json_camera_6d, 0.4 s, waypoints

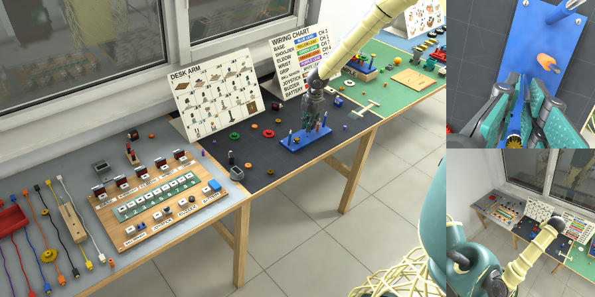R 367 -99 1557, 0 75 67, 59 53 -60, 13. Base. Camera 1017, 0 -75 -66
{"arm": {"position": [0.367, -0.099, 1.557], "rotation": [0.805, -0.398, 0.441, 0.594, 0.535, -0.601], "gripper": 0.013}, "base": [0.000, 0.000, 0.000]}

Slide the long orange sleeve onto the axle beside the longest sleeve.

{"arm": {"position": [0.357, -0.163, 1.491], "rotation": [0.732, -0.454, 0.508, 0.681, 0.491, -0.543], "gripper": 0.029}, "base": [0.000, 0.000, 0.000]}
